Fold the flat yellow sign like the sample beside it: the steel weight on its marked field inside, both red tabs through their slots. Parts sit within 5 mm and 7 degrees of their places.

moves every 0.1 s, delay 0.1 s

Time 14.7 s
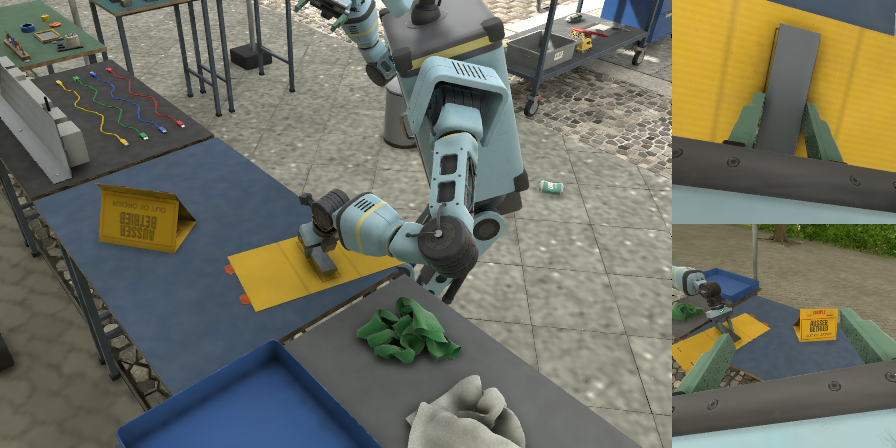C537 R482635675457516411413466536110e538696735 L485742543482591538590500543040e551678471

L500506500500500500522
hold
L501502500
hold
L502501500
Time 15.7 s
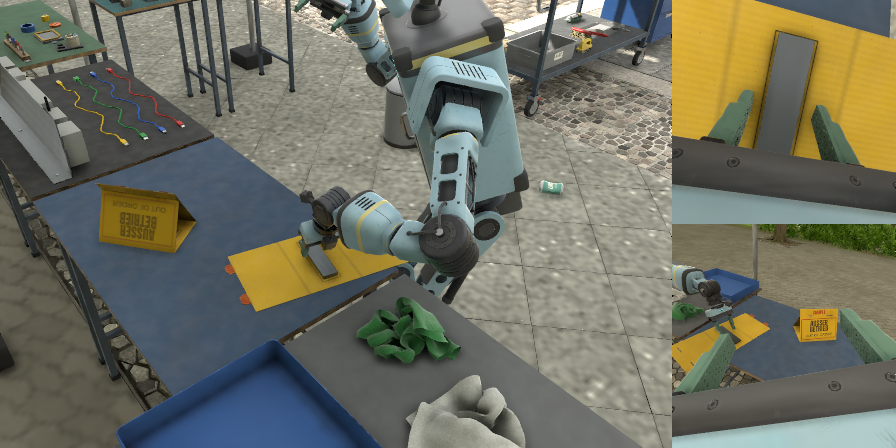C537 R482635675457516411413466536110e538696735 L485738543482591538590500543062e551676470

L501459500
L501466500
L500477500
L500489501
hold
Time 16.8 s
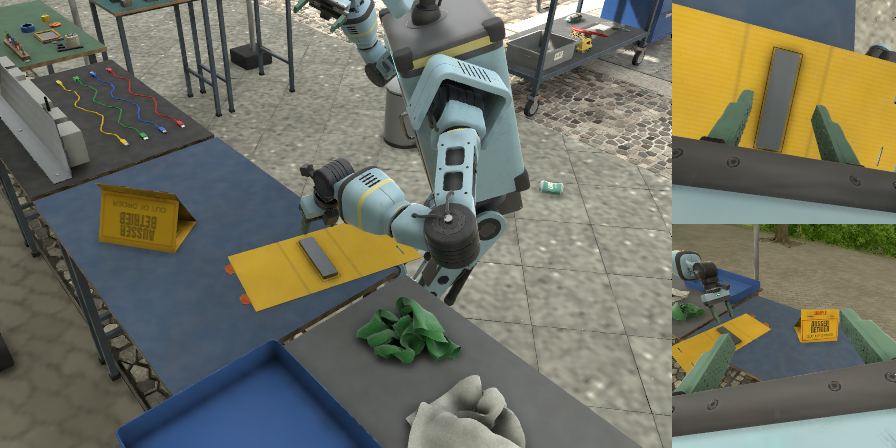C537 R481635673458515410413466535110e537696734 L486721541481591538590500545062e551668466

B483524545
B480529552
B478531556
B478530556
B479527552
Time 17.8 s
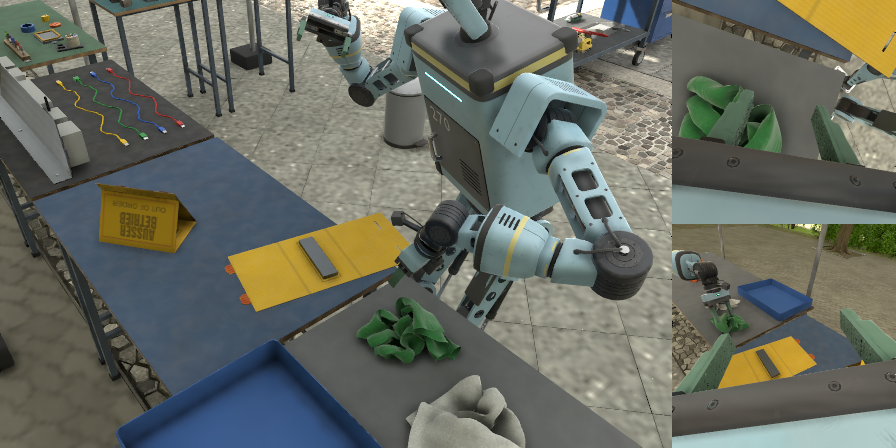C537 R488635620488516402406466506110e521696696 L534721496470590531571500570062e619668446

hold
hold
hold
hold
hold
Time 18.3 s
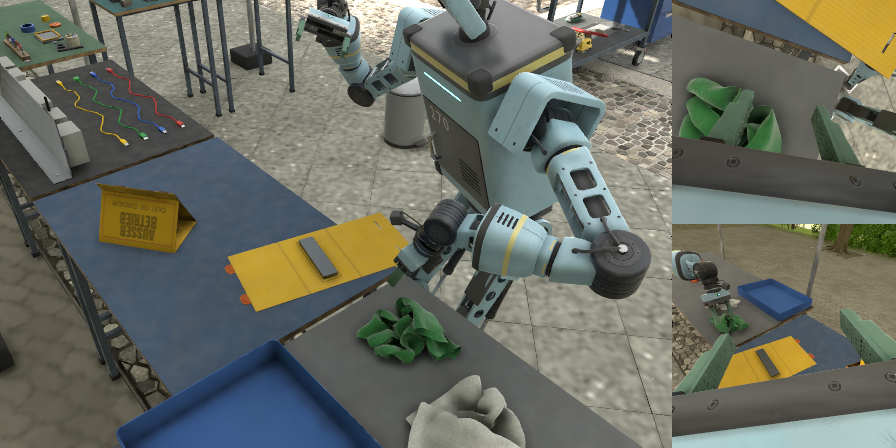C537 R488635621488516402406466506110e521696696 L534721497470591530571500570062e619668447

R499501500500500500460 L499500500500500500494
R497506496501500499460 L494500501500497500500
R493513491503499499460 L487500501500494501500
R487523483505498498460 L476501502500490501500
R482532477506498496460 L467502503501486502500
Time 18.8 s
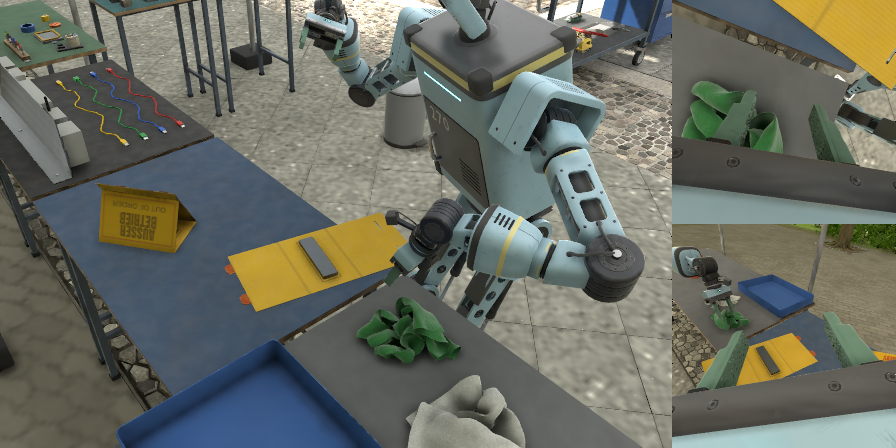C537 R486638619489518402406467505079e521696695 L531721497468590529568500573056e618671447

R479537474507498496460 L462502504501484502500
R478539473508498496460 L460501503500483502500
R477540473508497496464 L459501503500482502500
R477540473508497496500e486501487 L459501504500482502500
R478540472508498496500 L459501503500482503500
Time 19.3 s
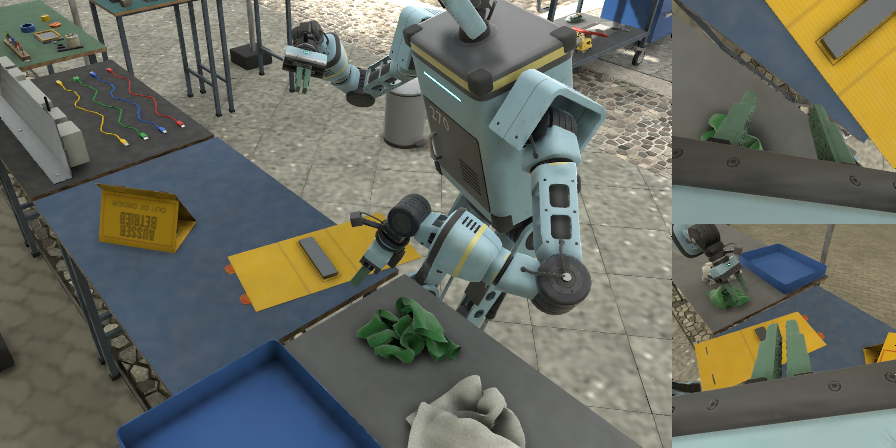C537 R474660603497533405404474495000e518696693 L508722499458589517540501592056e601687454

R478540472508498496500 L459501503500482503500
R478539472508498496500 L460502503501483502500
R478539472508498496500 L460501503501483502500
R478540472508498496500 L460501503500482503500
R478540473508497495500 L460501503500482503500
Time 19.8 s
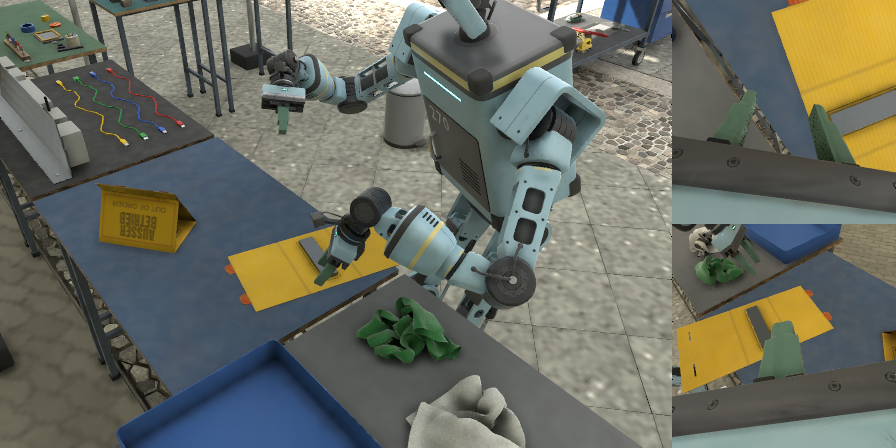C537 R462681587504546411402483487000e509697683 L486723501451587502507502600056e581696465

R478539473508497495500e483503467 L460502503500483502500
R478539472508498496500e484502466 L460501503500483502500
R478539472508498496500e484500466 L461501503500482503500e466496524
R478539473508498496500 L461502503500483503500e466488518
R479539473507498497500 L461506503501485502500e466481515
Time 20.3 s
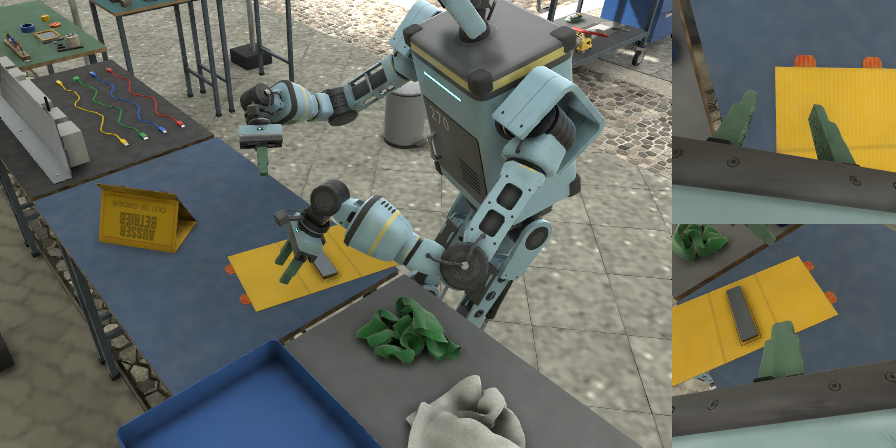C537 R450703572514558420402495480000e499698665 L464724503449585485474501596056e561698479

R479538473506498497500 L462511503501487502500e468478514
R479537474504499498500 L464519504500491501500e471477513
R481534477502500499500 L468524504500496501500e474478513
R486525483 L476521502e481483511
R491515488 L485514501e488488508
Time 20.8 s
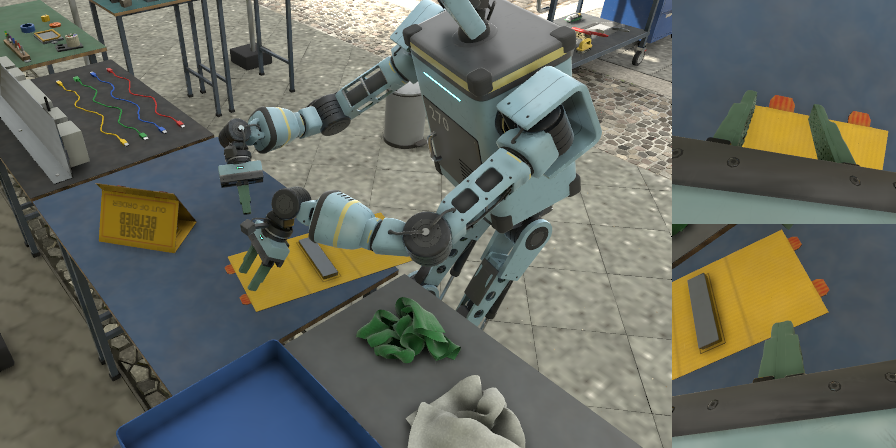C537 R439723558519564425403501476000e493695645 L444732505451584476457501590056e544686487

R496508495 L494508501501500500500e494495504
R499502499 Le498498500
R500500500501500501500 L500501500500500500500
hold
R500500500500500500500
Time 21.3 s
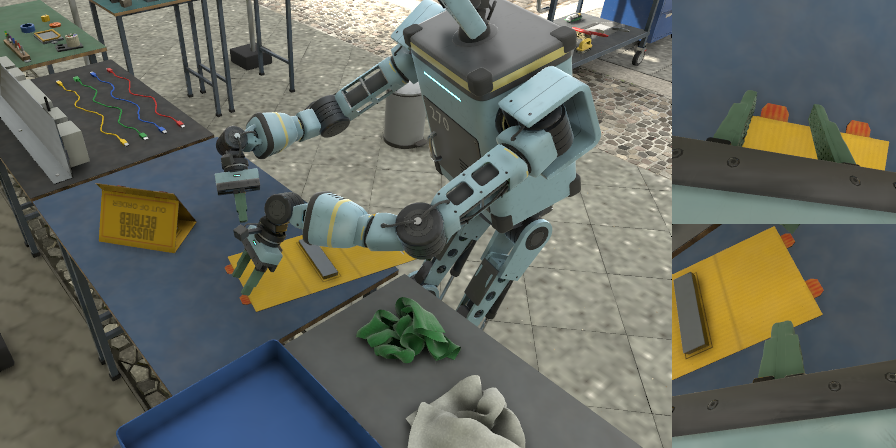C537 R438726556518564426403500477000e492693640 L441735505451584477457500590056e540683490

L501502500
L501509499e500500499
L501517498e500499499
L501521497e500502502
L501522497
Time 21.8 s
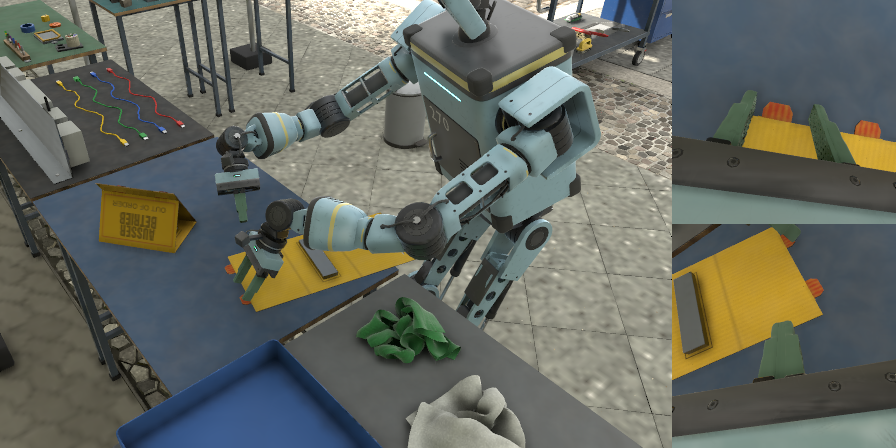C537 R438726556518564425403500477000e492693640 L442740504451584476457500590056e540683490

L501518499
L501512501
hold
R499501500 L500507500501500500468
hold
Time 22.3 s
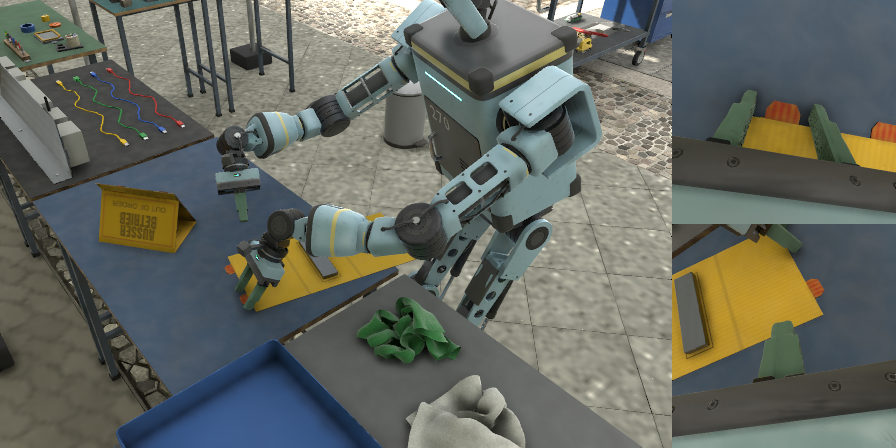C537 R438726556518564425403500477000e492693640 L442745504450583476457501590056e541684492

hold
hold
hold
hold
L499506503
L499503503501500500500
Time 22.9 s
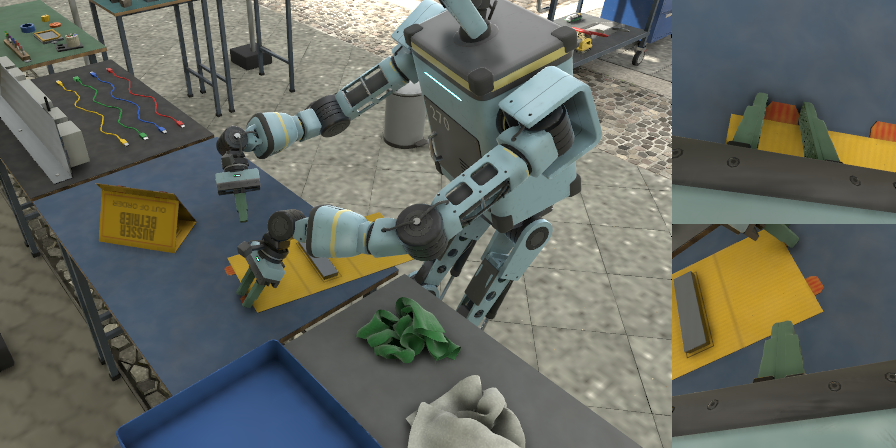C537 R438726556518564425403500477000e492693640 L442745503450583476457501590034e541685491

L499498503500500501500
L500490503499500505500e503496491
L502481503497500508500e504492484
L504476503497499510500e506493482
L505477503496499510500e507493483
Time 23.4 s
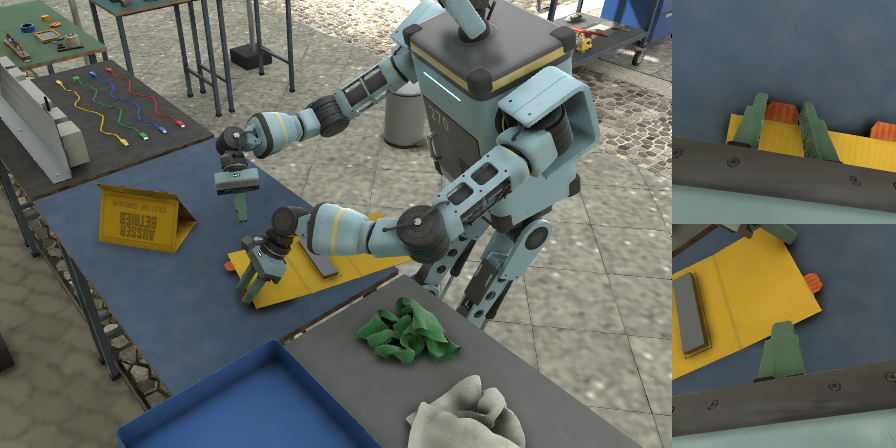C537 R437726556518564425403500477000e492693640 L442741504445579473457501590034e542683487

L505478503497500509500e505490484
L505483502497500508500e505493488
L504489501498500505500e503495492
L502495501500501502517e500494495
L498503499503501495500
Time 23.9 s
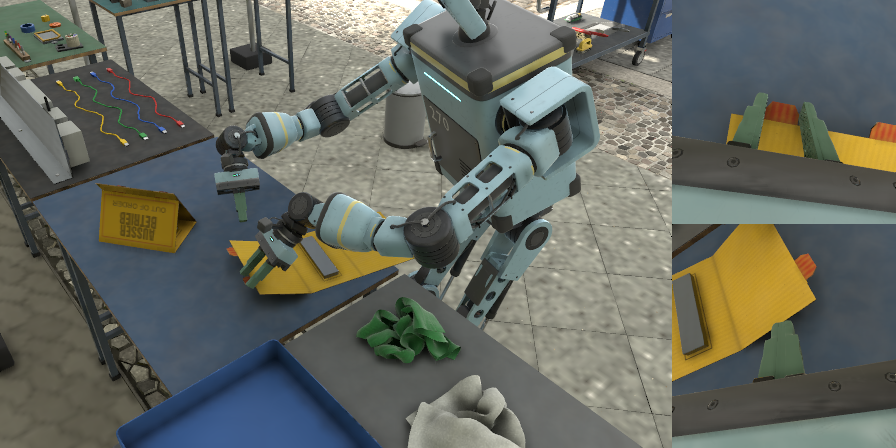C537 R437726556518564425403500477000e492693640 L445731505434568468456501590034e544679480

L494509497506500488500
L493511496507500484500
L494511498507500485500
L496506499505500491500
hold
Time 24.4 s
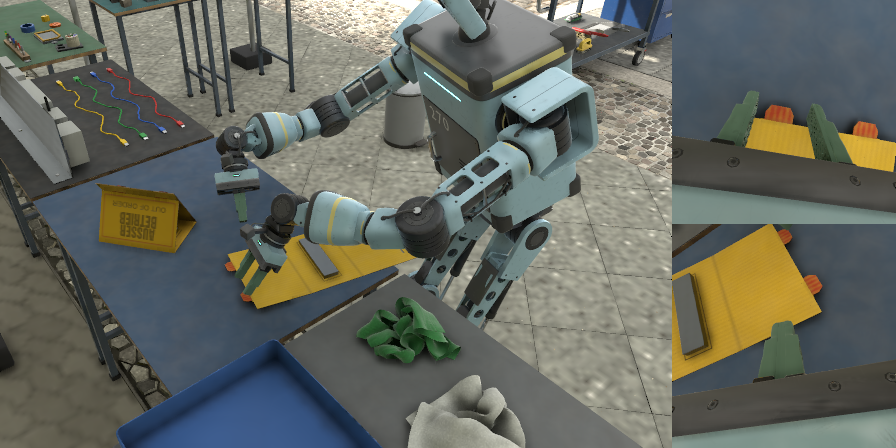C537 R437726556518564425403500477000e492693640 L442735504449582475457500590051e539675485

hold
L501507500499500501500
L501514500499499501500
L502519500500499501500
L501518500500499502500
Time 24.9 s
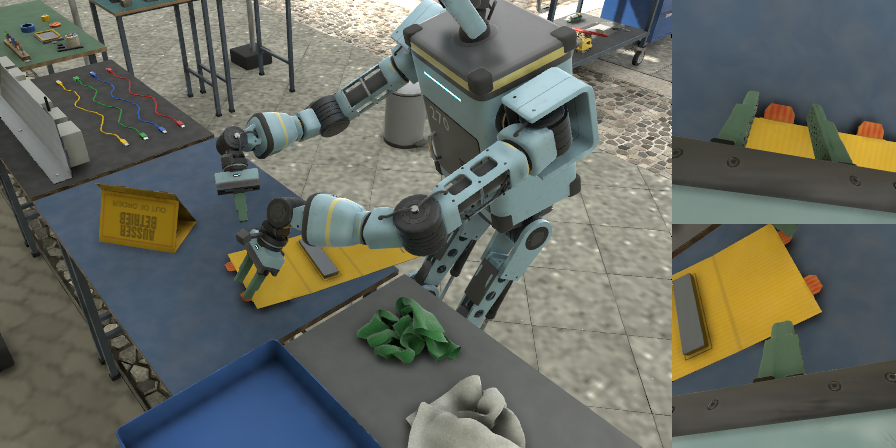C537 R438726556518564425403500477000e492693640 L442737504451584476457500590051e539677486

L501516500499500501500
L500510500
L500504500
hold
L500501500
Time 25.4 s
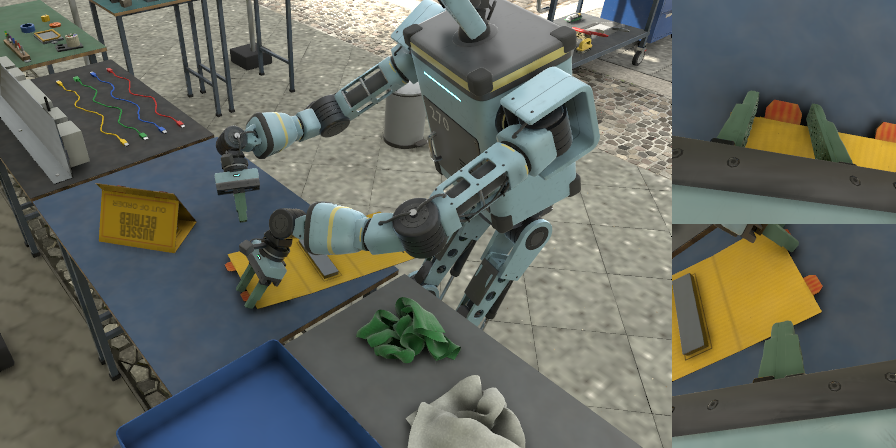C537 R437726556518564425403500477000e492693640 L443745504450583475456500590051e539680488

L500500500500500500478
hold
L500500500
hold
hold
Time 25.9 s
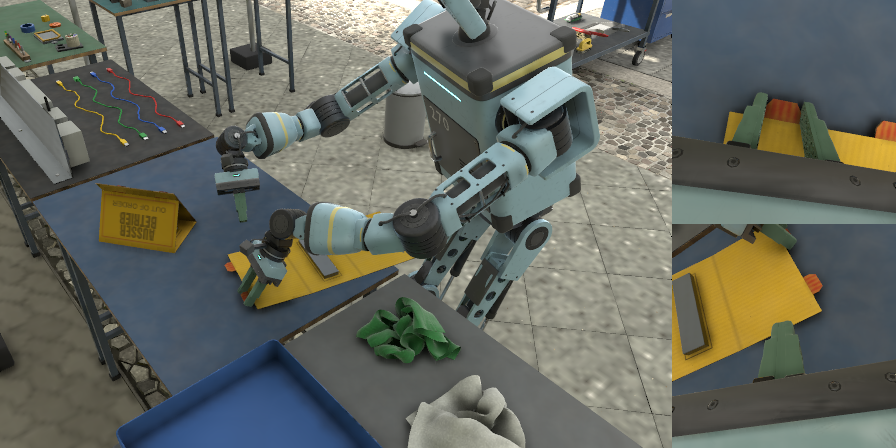C537 R438726556518564425403500477000e492693640 L443745504449583475456500590035e539680488

L500496500500500501500
L500491500499500503500
L502483501498500506500
L504477502497500508500
L507473503496500509500
L509471505496500510500
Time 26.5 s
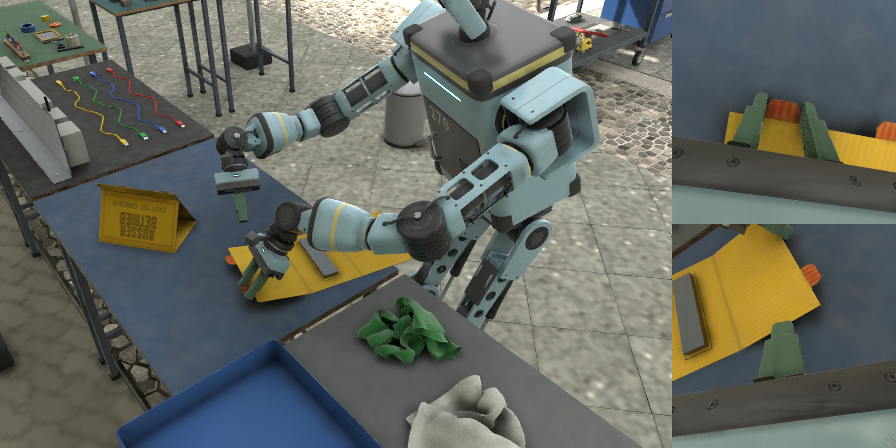C537 R437726556518564425403500477000e492693640 L444738504443577472456500590035e541679484

L512471507496500510500
L515472508496500510500e508493484
L517474509495500510500e501478484
L519477511496501510500e493460486
L522480512496501510500e486446492
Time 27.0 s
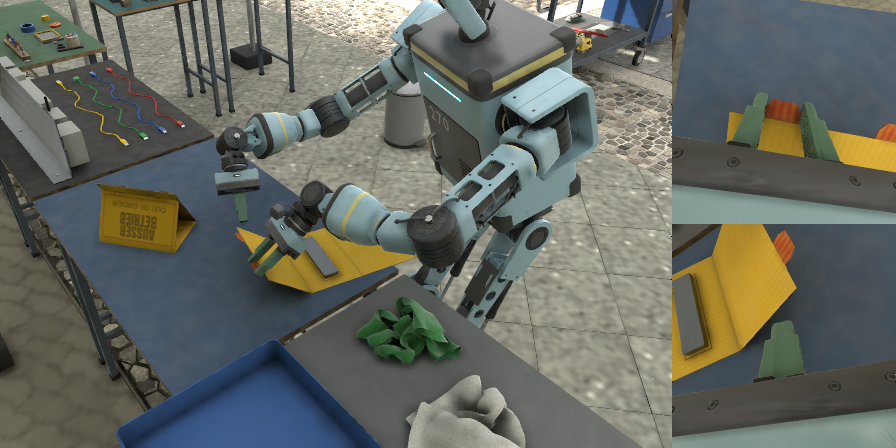C537 R438726556518564425403500477000e492693640 L451723508430562465455500589035e545674475

L524483511496500509500e483443502
L522488510496500507500e483452509
L517491507496500506500e486464513
L509496503e492481509
L503499501e497493504
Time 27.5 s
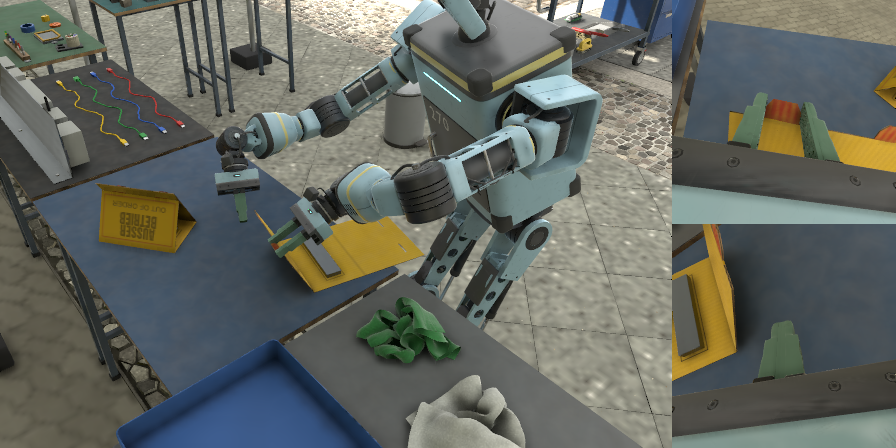C537 R438726556518564425403500477000e492694640 L462714514420545461456499590035e537648477

hold
hold
R505500491
R511500482500499500500
R516500474500498500500
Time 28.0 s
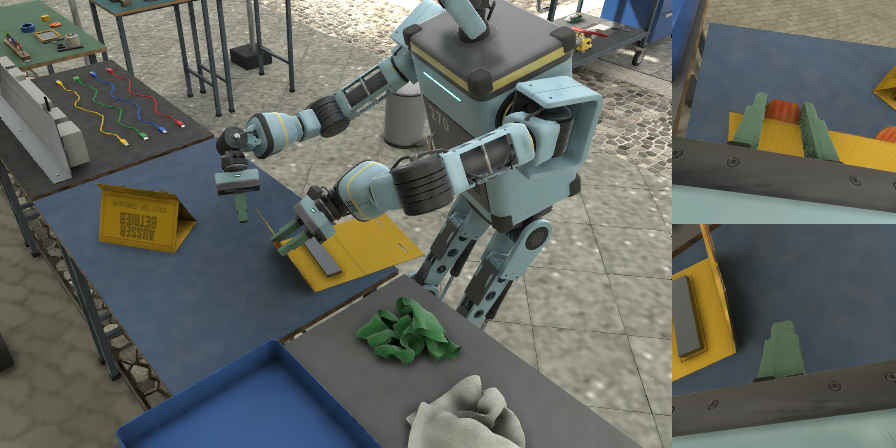C537 R438726555518564425403500477000e492694640 L462713514420545461456500590035e536646477

R517499473500498500500
R515498481
R510496492500499500500 L500500500499500500521
R507495499 L500499500
R506495502 L502496501500500499540
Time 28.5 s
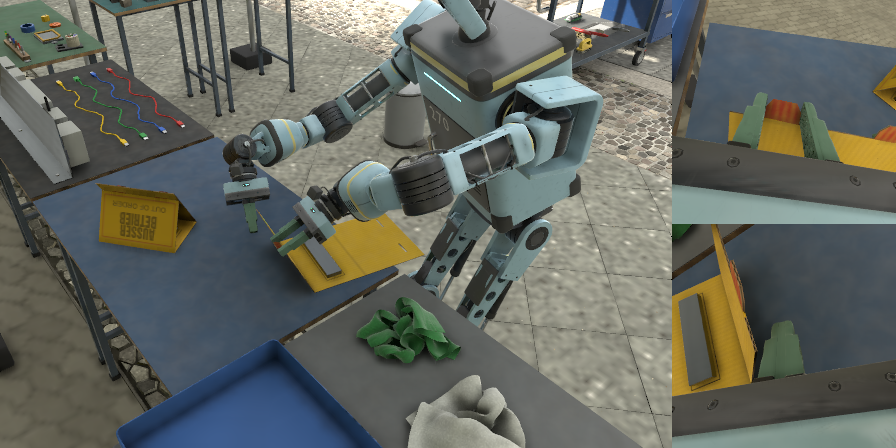C537 R446725544520564426403500474000e494695635 L462714514420545461456500590038e536647477

R506496502 L507491505501500497540
R506495503 L513487509502500495540
R511493505498498499500 L522482516504500492528
R516491507495496499500 L529478522506500489500e502479499
R521491508493495498500 L532483525506500487500e500481502
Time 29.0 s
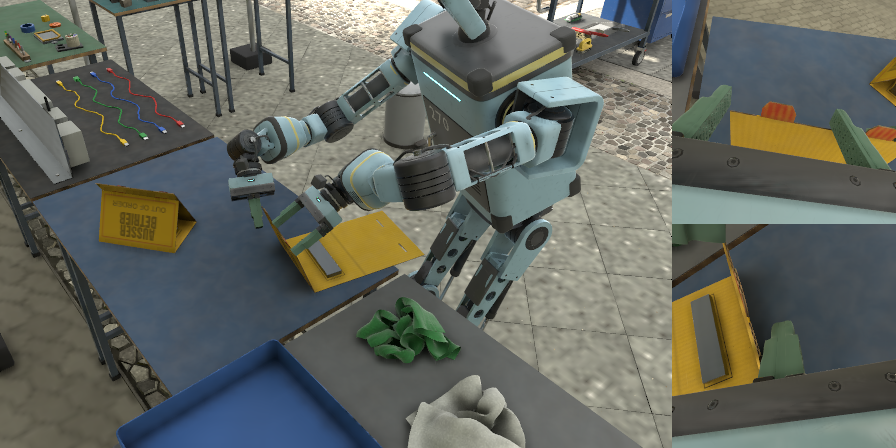C537 R450722546521563426404500473000e495697639 L468708518424552462456500590110e537642476

R523492509493494498500 L534493527506500486500e498489504
R525495510493494497500 L534502528507500485500e497497505
R525497510493494497500 L533506528508500485500e496501506
R525501510493493497500 L532512527508500485500e494506509
R525504510493494497500 L531517527507500485500
